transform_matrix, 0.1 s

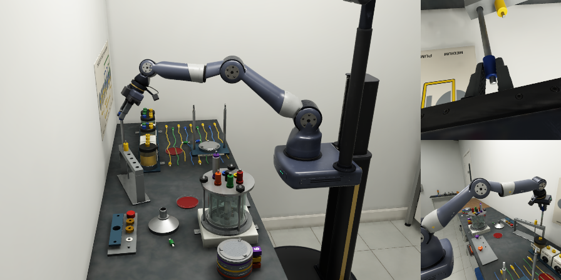R 821 -88 1142, 55 17 -82, -29 96 0, 19. Base. Camera 673 1534 1713, -12 -91 -39, -99 13 0
matrix: -0.782 -0.294 0.549 0.821 -0.242 0.956 0.168 -0.088 -0.574 -0.001 -0.819 1.142; gripper: 0.019
base: 0.000 0.000 0.000

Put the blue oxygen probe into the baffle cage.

matrix: -0.787 -0.277 0.551 0.812 -0.228 0.961 0.158 -0.078 -0.573 -0.001 -0.820 1.181; gripper: 0.011
